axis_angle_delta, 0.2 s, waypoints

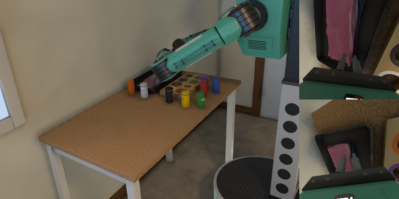R 684 -73 47, 45 0 -89, -89 0 -45, 21. L 670 95 41, 45 1 -89, -89 -1 -45, 22. Base. Camera -401 1534 779, 56 -71 -43, -81 -59 -8

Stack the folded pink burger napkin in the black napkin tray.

right position: -0.3 0.0 0.4; rotation: -0.89 0.45 -0.07 0.2; gripper: 2.6
left position: -0.5 0.2 0.2; rotation: 0.48 0.88 0.01 0.2
base: 0.0 0.0 0.0
